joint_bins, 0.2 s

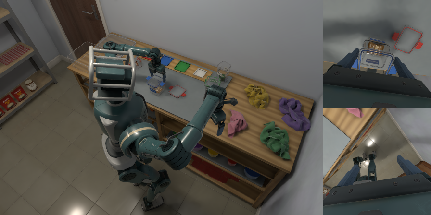R joints -16 134 34 105 -47 90 -146, 384 -289 368, 0 0 -100, 0 -100 0, 110. L joints 88 80 -91 121 -91 88 -109, 366 349 135, 0 0 -100, 50 -87 0, 98. Torso joints 420. Base. Camera -6 -768 1254, 20 60 -78, 91 -41 -9

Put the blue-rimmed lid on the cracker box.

128 128 128 128 128 128 128 255 126 128 128 124 129 126 123 205 128 128 128 128
